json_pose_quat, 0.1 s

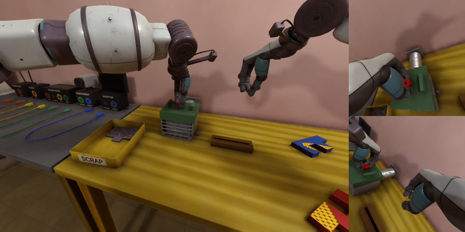R 789 -215 218, 10 3 -99, 96 27 11, 15, tips 21 40 153, 30 76 154, 6 76 154. L 821 31 146, 0 0 -100, -99 -15 0, 26, tips 22 -33 153, 30 -80 155, 6 -78 154. Base. Head 5 27. Camera 270 9 355, 89 8 -45, 9 -100 0
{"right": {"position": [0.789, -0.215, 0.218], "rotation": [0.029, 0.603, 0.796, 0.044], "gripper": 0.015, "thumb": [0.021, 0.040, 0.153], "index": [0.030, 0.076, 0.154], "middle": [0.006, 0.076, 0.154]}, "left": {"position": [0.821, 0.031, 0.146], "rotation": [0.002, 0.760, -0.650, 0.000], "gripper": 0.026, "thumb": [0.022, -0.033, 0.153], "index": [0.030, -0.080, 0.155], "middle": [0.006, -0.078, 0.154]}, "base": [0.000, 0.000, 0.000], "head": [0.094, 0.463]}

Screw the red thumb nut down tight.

{"right": {"position": [0.788, -0.215, 0.218], "thumb": [0.022, 0.040, 0.153]}, "left": {"position": [0.820, 0.031, 0.146], "rotation": [0.002, 0.759, -0.651, -0.001], "gripper": 0.017, "thumb": [0.022, -0.042, 0.151], "index": [0.030, -0.073, 0.153], "middle": [0.006, -0.076, 0.154]}, "head": [0.095, 0.463]}
